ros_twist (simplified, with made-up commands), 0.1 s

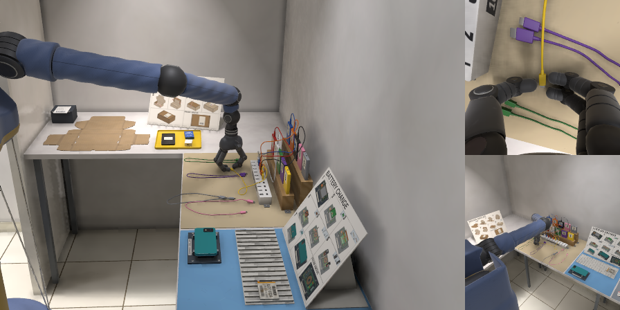R 503 -990 2, 0 -1 -100, -52 86 -1, 16, tips 0 -21 158, 15 18 159, -15 18 159. Base. Camera -1539 -1182 1012, 91 8 -42, 10 -99 3

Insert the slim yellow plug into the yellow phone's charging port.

twist: {linear: {x: -0.041, y: -0.025, z: -0.001}, angular: {x: 0.00, y: -0.03, z: 0.13}}
gripper: {position: 0.014}
thumb: {thumb_x: 0.000, thumb_y: 0.016, thumb_z: 0.000}
index: {index_x: 0.000, index_y: -0.025, index_z: -0.004}
middle: {middle_x: 0.000, middle_y: -0.025, middle_z: -0.004}
cmd_vel: {linear: {x: 0.000, y: 0.000}, angular: {z: 0.00}}
